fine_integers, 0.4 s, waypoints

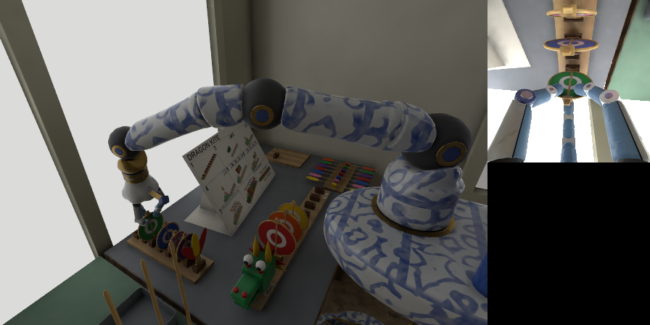R 676 251 127, 16 -12 -98, 50 87 -2, 22, tips 0 -19 147, 16 10 147, -16 9 147. Base. Camera 114 580 592, 50 -73 -46, -84 -54 -4
67594,25078,12666,7573,28578,-1069,2165,0,-1902,14676,1610,967,14694,-1621,929,14668,0,0,0

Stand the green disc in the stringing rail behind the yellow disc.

67594,25078,11866,7538,28498,-1128,1777,0,-1602,14676,1310,767,14694,-1320,829,14668,-21,44,2
